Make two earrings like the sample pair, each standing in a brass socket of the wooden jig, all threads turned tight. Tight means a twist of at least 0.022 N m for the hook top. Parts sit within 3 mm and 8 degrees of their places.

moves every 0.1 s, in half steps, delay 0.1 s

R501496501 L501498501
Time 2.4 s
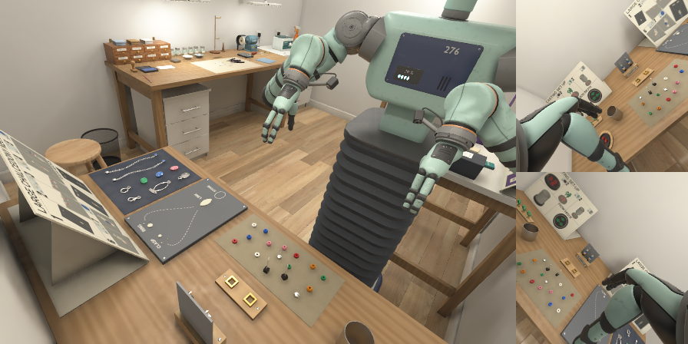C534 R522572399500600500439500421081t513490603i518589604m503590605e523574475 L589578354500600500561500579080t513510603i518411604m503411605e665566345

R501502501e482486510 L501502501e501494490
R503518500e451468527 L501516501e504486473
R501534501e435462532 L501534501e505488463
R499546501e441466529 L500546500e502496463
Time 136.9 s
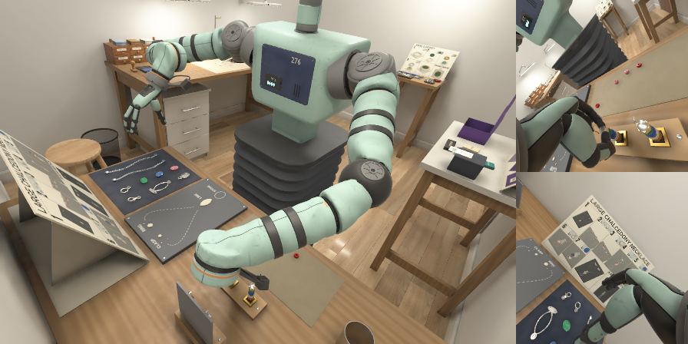C534 R430590426500600500431500428081t513490603i518589604m503590605e418559511 L499631340499600500479500402001t515472590i515453592m505463553e555567347

L503496503499566499500
L501496501499542499500
L501496501499522499500
hold
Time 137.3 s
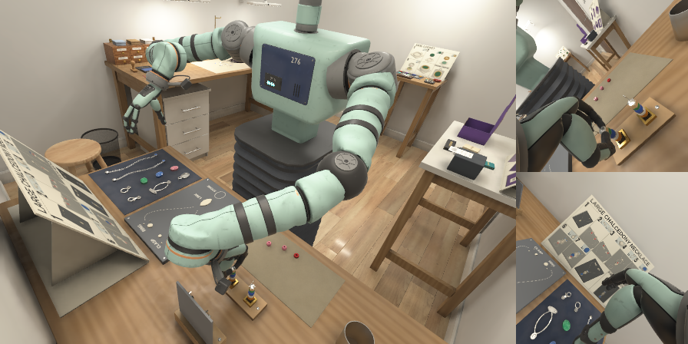C534 R430590426500600500431500428081t513490603i518589604m503590605e418559511 L500631340500600500434500425001t515472590i515453592m505463553e546566350

hold
L501498501t501495498i501505498m500499499
L501498501500498500500t500498499i500502499
L501496501500496500500t500501500i500499500m500501500
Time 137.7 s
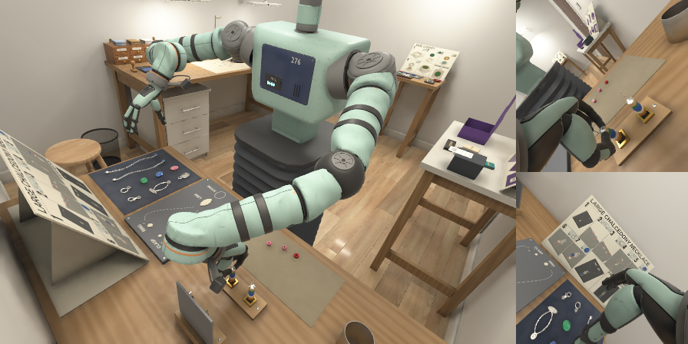C534 R430590426500600500431500428081t513490603i518589604m503590605e418559511 L499631340500600500432500427002t515473590i515453592m505462553e545566350

L501496501500494500500t500501500m500501501
L501496501500486500500t500502500i500498500
L503498500500474500500t500502500i500498500
L503498500500450500500t500505500i499495499
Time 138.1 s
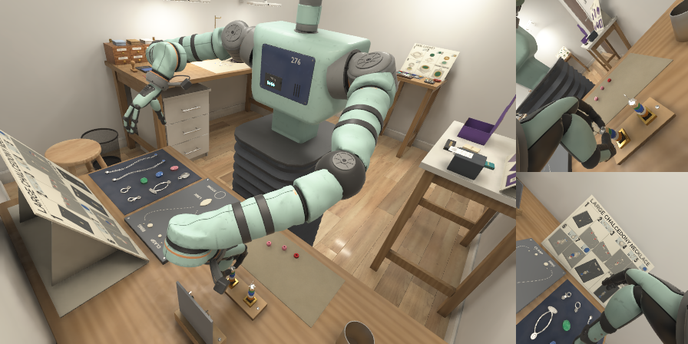C534 R430590426500600500431500428081t513490603i518589604m503590605e418559511 L499631340500600500441500419005t515475590i515450592m505463553e546566350

L501498501499426501500i499494500m500500504
L501498501500408503500t500501500i499495500m500500505e562502479
L503496500501396501500m500500505
L503496497501392501500m500500505
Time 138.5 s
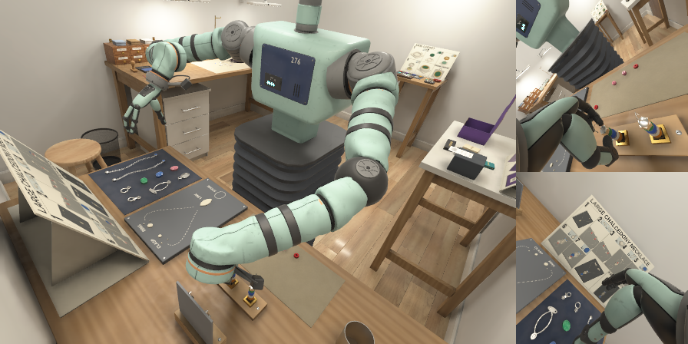C534 R430590426500600500431500428081t513490603i518589604m503590605e418559511 L499631340500600499494499400011t515478590i514445592m505463557e555566347

L503498497500392503500m500500504
L503498500500392503500
L503496500500390503500
L503496500500390503500
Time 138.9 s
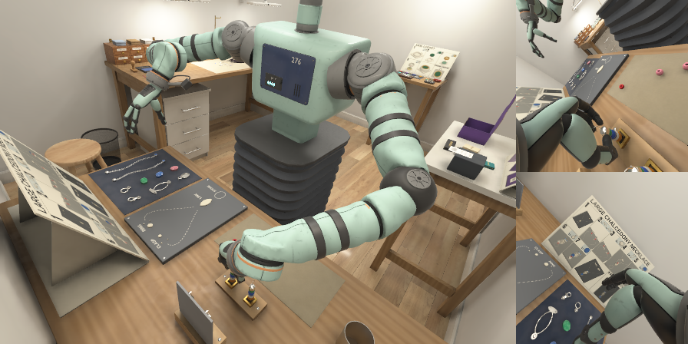C534 R430590426500600500431500428081t513490603i518589604m503590605e418559511 L499631339501600499576499435010t515477590i514444592m505463562e581567344

L504498499499392501500
L504498501500398503500
L500498506501406504500e533516512
L500498506500404503500
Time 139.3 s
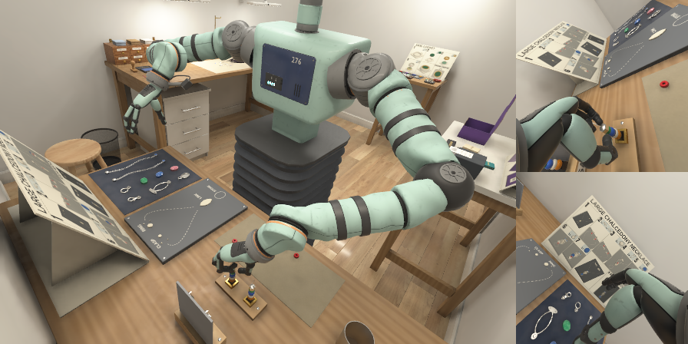C534 R430590426500600500431500427081t513490603i518589604m503590605e418559511 L500631339502600500600498499010t515477590i514444592m505463562e591563344

L501496501499394501500
L503494500497390503500
L503496500496390501500
L501496501496390499500
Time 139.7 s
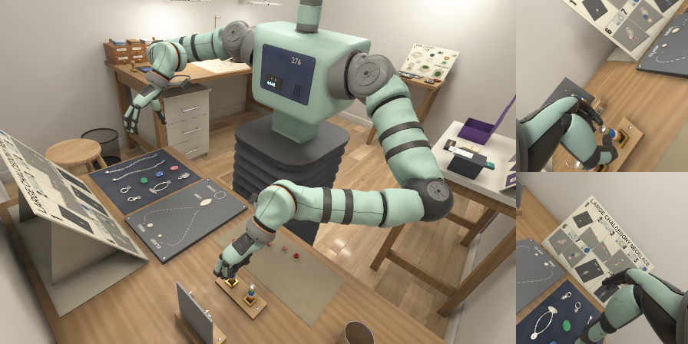C534 R430590426500600500431500428081t513490603i518589604m503590605e418559511 L500631339500600502571499570010t515477590i514444592m505463562e592576350

L500496503496390499500
L500496503496398499500
L501498504497410497500
L503498506497432497500
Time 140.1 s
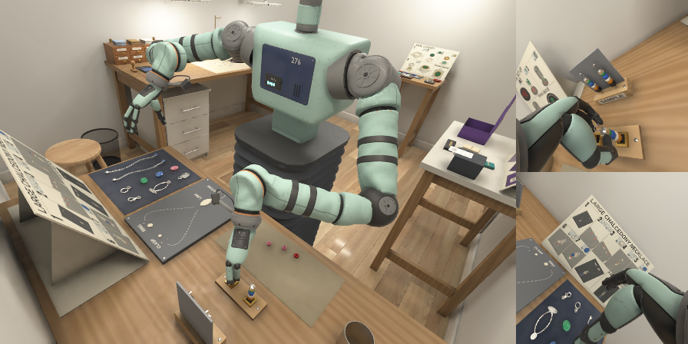C534 R430590426500600500431500428081t513490603i518589604m503590605e418559511 L500631339499600501492499600010t515477590i514444592m505463562e573597366

L504498504497456497500
L503498503497476497500
hold
hold
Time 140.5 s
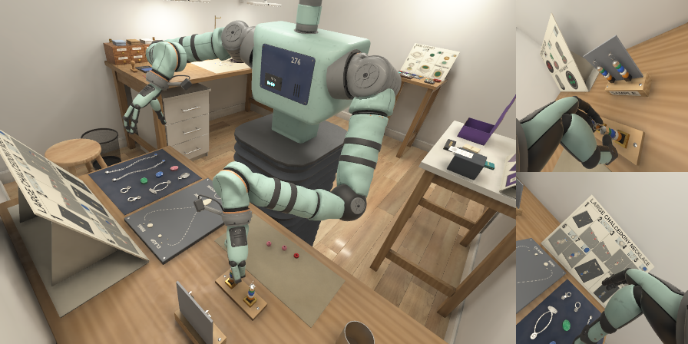C534 R430590426500600500431500428081t513490603i518589604m503590605e418559511 L500631339500600500471500596010t515477590i514444592m505463562e566602373

hold
L501498501500502500500t500496500i501504500
Lt500495500i501505500
L503496500499502501500i501505500
L503496500499504501500i500505500
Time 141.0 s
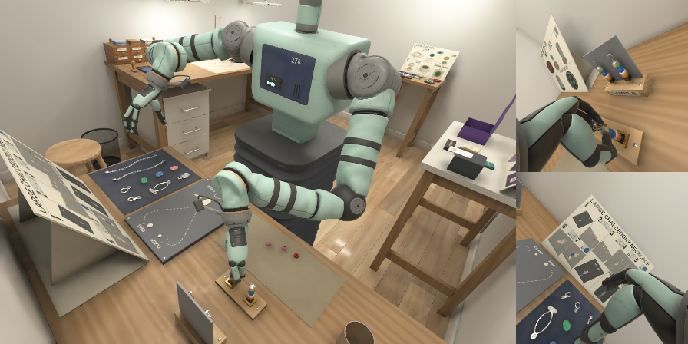C534 R430590426500600500431500428081t513490603i518589604m503590605e418559511 L500631339500600500472500596006t515474590i515447592m505463562e566602373

L503498500500504500500i500505500
L503498500500504500500t500502500i500503500
L501498501500514500500t500501499i500502498
L501496501500526500500t501497498i501503497m500500498
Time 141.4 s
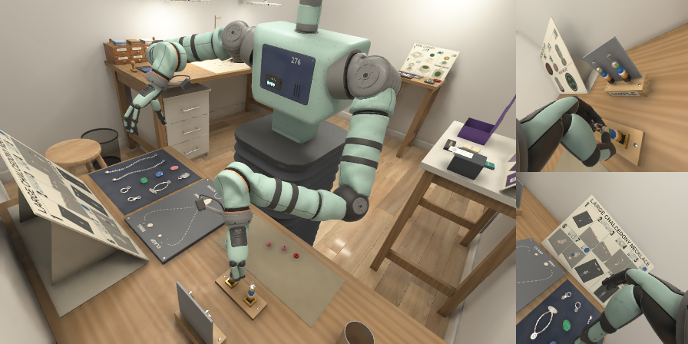C534 R430590426500600500431500428081t513490603i518589604m503590605e418559511 L500631339500600499475501597003t515473591i515451592m505463562e568601372

L501496499501550501500t501495497i501504497m500500497
L501498499503574500500e568436427
L501498499501592499500t500494498i501505498m500500497
L501496499501602501500
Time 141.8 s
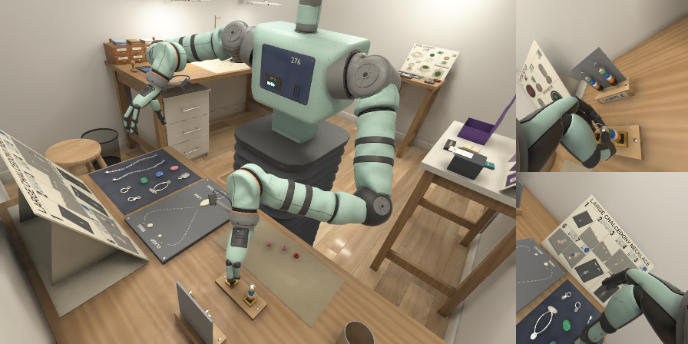C534 R429590426500600500431500428081t513490603i518589604m503590605e418559511 L500631339501600499511501599002t515473589i516452591m506463559e578593361

L500496500503608503500m500500497
L500496500501610501500
L501496501503610500500m500500497
L500496503504610501500
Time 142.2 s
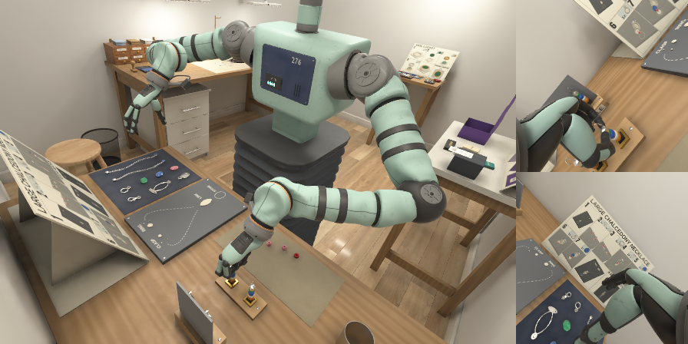C534 R430590426500600500431500428081t513490603i518589604m503590605e418559511 L500631339501600499579500561001t514472590i516452591m506463556e592576350

L500494500503604503500
L500494494501596501500i500505498m500499498
L499494496501596501500
L497494503503604503500
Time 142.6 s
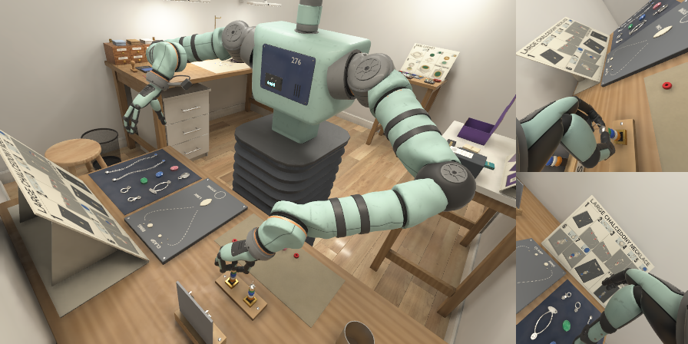C534 R430590426500600500431500428081t513490603i518589604m503590605e418559511 L500631339502600499599498487001t514472590i516452591m506463554e590562344

L497494506504608501500
L497494506503610500500
L497494506501610499500
L500496506500610500500
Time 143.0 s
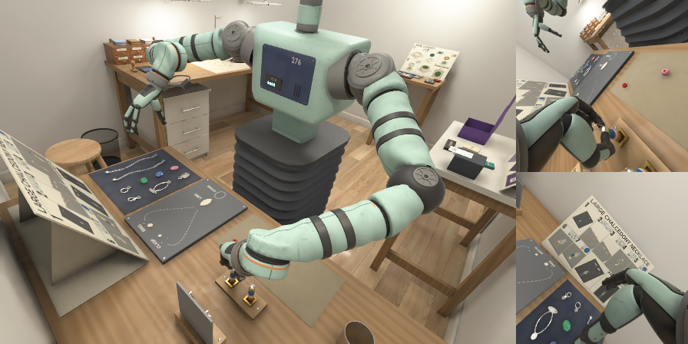C534 R430590426500600500431500428081t513490603i518589604m503590605e418559511 L499631339500600499559500419002t514472590i515452591m506462553e576566344

L500496506500610500500
L500496506500608497500
L501496504500602497500
L503496503499592499500
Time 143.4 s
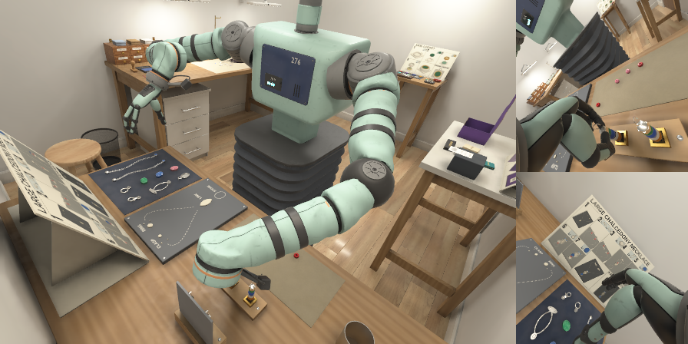C534 R430590426500600500431500428081t513490603i518589604m503590605e418559511 L499631340499600500481500402002t514472590i515452591m506462553e555566346

L503496503499570499500
L503496503499544499500
L501496501499522499500
L501496501499508499500
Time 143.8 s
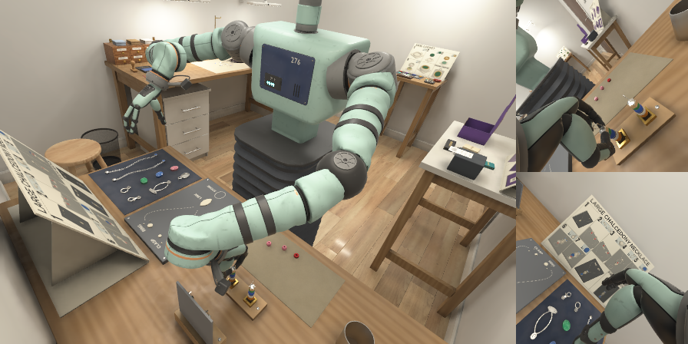C534 R430590426500600500431500428081t513490603i518589604m503590605e418559511 L500631340500600500433500426002t514472590i515452591m506462553e545565350

hold
hold
Lt501496499i501504499
L503498503500498500500t500499500i500501500
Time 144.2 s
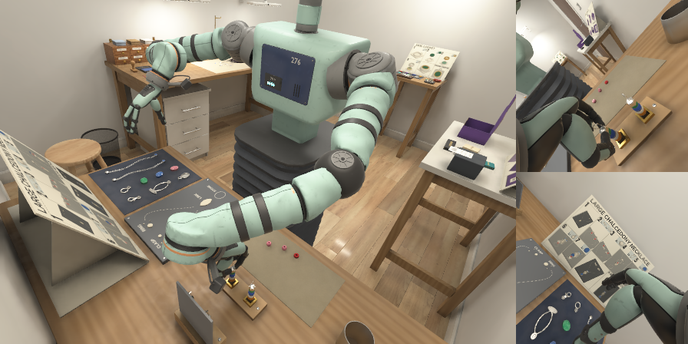C534 R430590426500600500431500428081t513490603i518589604m503590605e418559511 L499631340500600500432500427002t514472590i515452591m506462553e545565350

L503498503500496500500t500501500i500499500
L503496500500494500500t500502500
L503496500500486500500t500502499i500498499
L501496501499474501500t500503500i500497500
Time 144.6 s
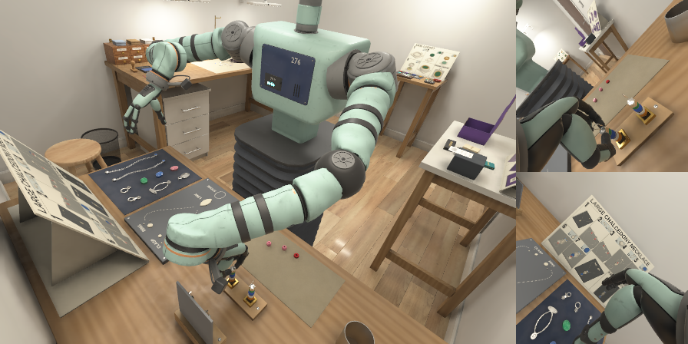C534 R430590426500600500431500428081t513490603i518589604m503590605e418559511 L499631340500600500435500424004t514474590i515451592m506462553e545565350

L501498501499450501500t500504500i499494500m500501502e521496490
L501498501501426501500m500501506
L501498499501408501500t500501500m500502506
L501498499500396500500m500501506
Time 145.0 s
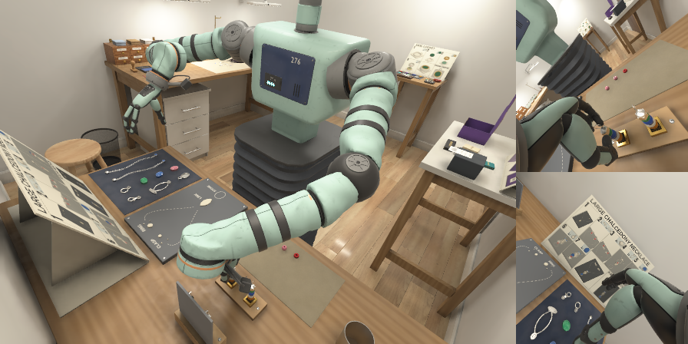C534 R429590426500600500431500428081t513490603i518589604m503590605e418559511 L499631340500600500474500403010t514478590i515445591m506463556e551565347

L501496499500392500500i500499500m500500504
L503496497500392503500m500499503
L504498499500390503500e602498493
L504498499500390503500
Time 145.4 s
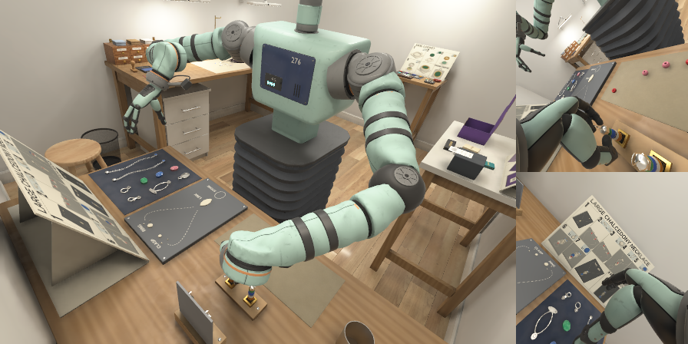C534 R430590426500600500431500427081t513490603i518589604m503590605e418559511 L499631339501600499552499415010t514477590i514444592m506464561e571567344

L503496497500390503500
L503498500500392503500
L503498503500400503500
L501496507500408503500e534518514
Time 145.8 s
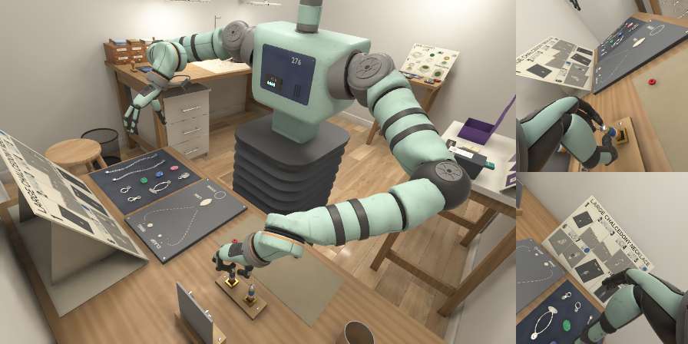C534 R430590426500600500431500428081t513490603i518589604m503590605e418559511 L500631339502600500599498490011t514477590i515444592m506463562e589561343

L500496506500406503500e530570535
L503496500499398501500
L503496497496390501500
L501496499496388501500
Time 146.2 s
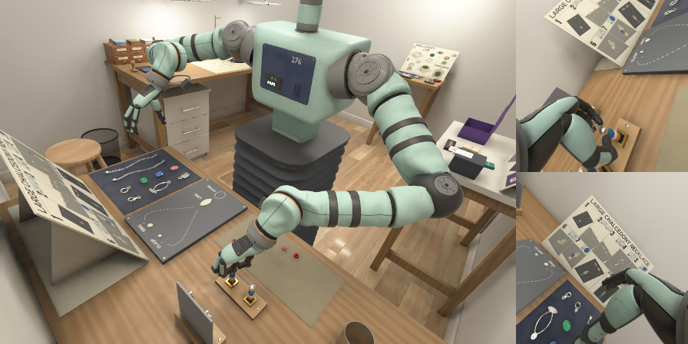C534 R430590426500600500431500428081t513490603i518589604m503590605e418559511 L500631339501600502579498561011t514477590i515444592m506463562e592576350

L501496501496390501500
L501496501496390499500
L503496503497398497500
L503498506497408497500
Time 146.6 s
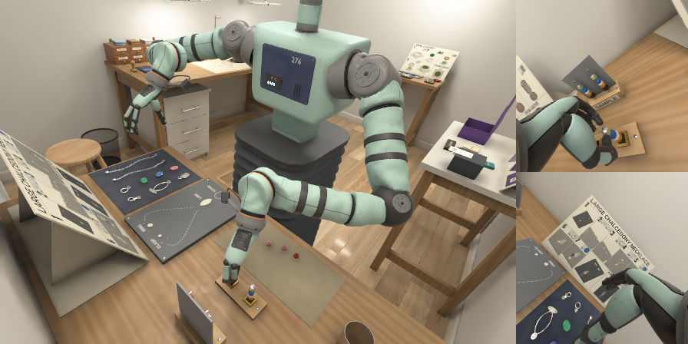C534 R430590426500600500431500428081t513490603i518589604m503590605e418559511 L500630339499600502510499599011t514477590i515444592m506463562e578593362

L501498504497430497500
L501498504497454497500
L503498503497474497500
hold
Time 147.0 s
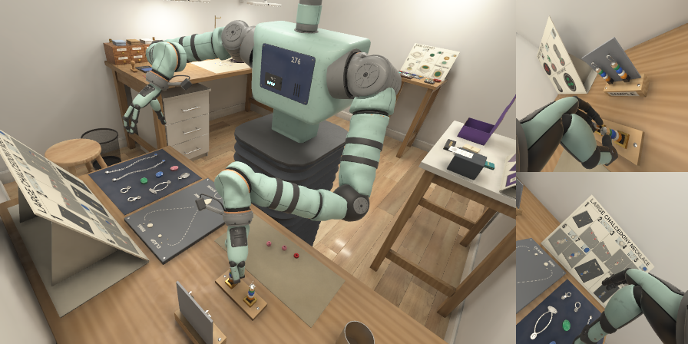C534 R429590426500600500431500428081t513490603i518589604m503590605e418559511 L500630339500600501472499596011t514477590i514444592m506463562e567602373

hold
hold
hold
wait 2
L500496500
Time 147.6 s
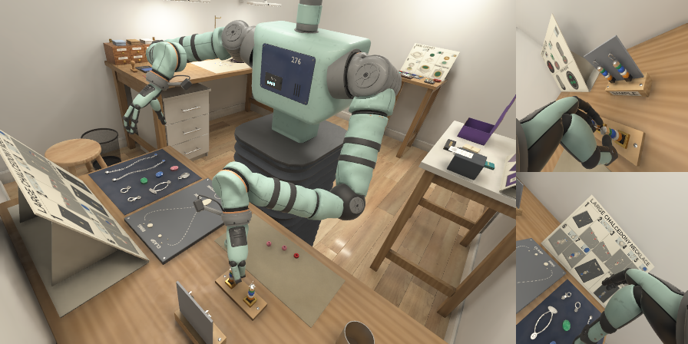C534 R430590426500600500431500428081t513490603i518589604m503590605e418559511 L500631339500600500471500596011t514477590i514444592m506463562e566602374

hold
hold
L503498500t500500501
Lt500496500i500505500
